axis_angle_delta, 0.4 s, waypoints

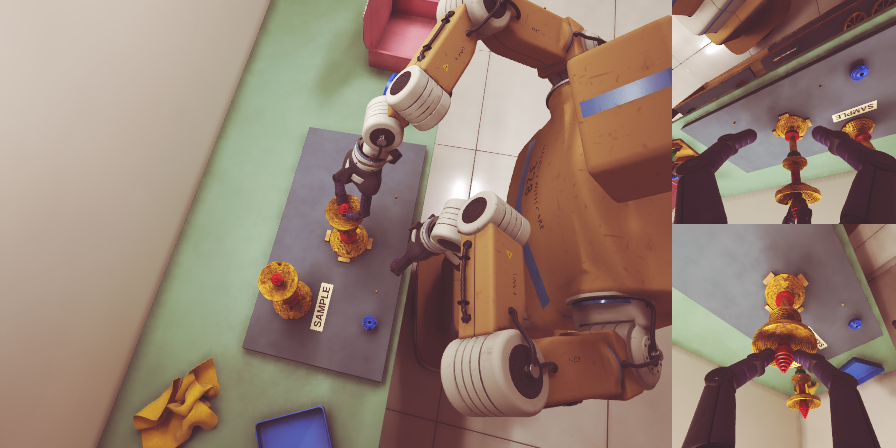R 471 17 1033, 30 23 -93, -60 80 0, 18, tips 0 -18 145, 0 17 146. L 343 82 994, 27 -17 -95, 54 84 0, 60, tips 0 39 138, 0 -38 138. Base. Camera 393 382 1853, 11 -37 -92, -99 -9 -8

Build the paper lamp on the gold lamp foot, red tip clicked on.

right position: 0.0 0.0 -1.1; gripper: 0.2; thumb: 0.0 1.4 -0.6; index: 0.0 -2.1 -0.9
left position: 0.0 0.0 0.0; gripper: 6.0; thumb: 0.0 0.0 0.0; index: 0.0 -0.1 0.0
base: 0.0 0.0 0.0
